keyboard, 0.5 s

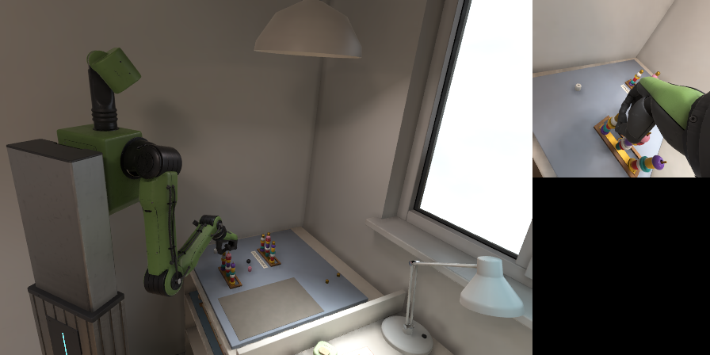R -123 760 1164, -4 100 7, 61 -4 79, 0, tips 17 41 105, 20 52 107, 6 43 74, -10 40 66. Base. Camera 1624, 2 33 94, 100 -7 0

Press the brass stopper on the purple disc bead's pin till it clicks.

> d2 f7 s2 thumb 1 6 -3 index 1 -6 -4 middle 0 0 -5 ring 0 0 -6
